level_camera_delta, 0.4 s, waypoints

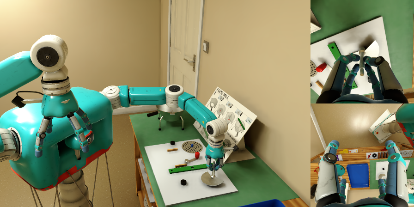R -223 334 516, 0 100 0, 58 0 81, 126, tips 0 -73 123, 72 0 123, 0 72 123, -72 0 123. L 268 738 899, 5 100 3, 64 -1 -77, 15, tips 0 12 124, 16 0 123, 0 -16 123, -15 0 124. Base. Camera 830, 0 42 91, 100 0 0

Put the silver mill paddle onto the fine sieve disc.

R500500500 L500499500500500500485t500494500i491500500m500506500r510500500 B500500500
